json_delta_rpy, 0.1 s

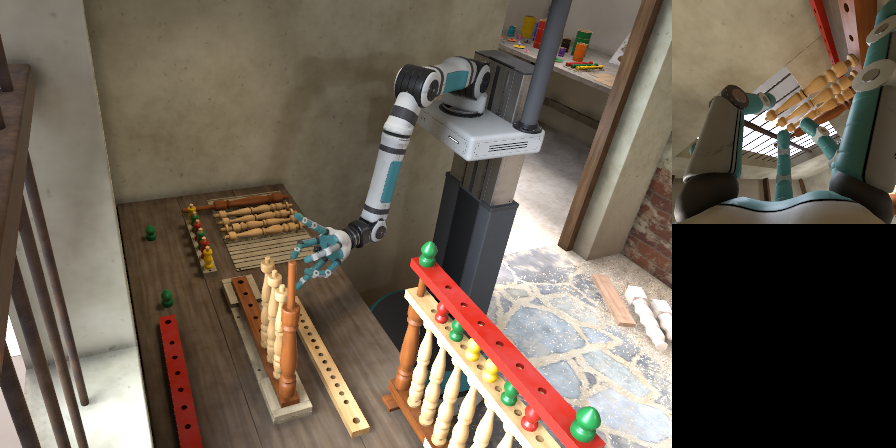R 725 348 189, 94 34 -3, -34 94 3, 43, tips 0 -30 146, 113 -37 129, 18 24 146, -18 24 147, -111 -36 131. Base. Camera 1140 1407 1004, -36 -77 -52, -92 38 7

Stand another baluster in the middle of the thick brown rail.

{"arm": {"position": {"x": 2.6, "y": -15.3, "z": -3.8}, "rotation": {"roll": -0.7, "pitch": 3.1, "yaw": -0.5}, "grip": 0.19, "thumb": {"thumb_x": 0.0, "thumb_y": 6.3, "thumb_z": -2.0}, "index": {"index_x": -1.9, "index_y": 1.1, "index_z": 1.9}, "middle": {"middle_x": -4.1, "middle_y": -5.1, "middle_z": -2.0}, "ring": {"ring_x": 3.1, "ring_y": -5.3, "ring_z": -2.0}, "little": {"little_x": 2.2, "little_y": 0.1, "little_z": 2.2}}}
